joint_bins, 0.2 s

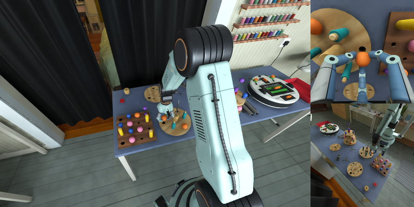R joints 16 31 112 5 30 -63, 424 -124 80, 0 1 -100, 72 69 0, 33, tips 0 -24 146, 22 13 146, -21 12 146. Torso joints 277. Base. Camera 41 170 745, 58 -34 -74, -51 -86 0

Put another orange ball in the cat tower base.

128 136 127 129 121 126 33 128 128 128 128 128 128 128 128 128 128 128 128 128
